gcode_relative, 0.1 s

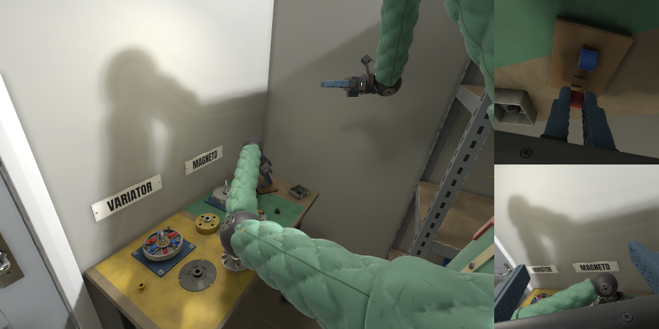R 664 -414 516, 80 59 -7, 58 -80 -14, 110. L 843 -354 50, -17 -44 -88, 93 -36 0, 14. Base. Camera 232 433 624, 62 -64 -44, -71 -71 4

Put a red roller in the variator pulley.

T2 G91 G1 X-1.5 Y13.8 Z12.8 A0.5 B-1.6 C-1.9 S0.3
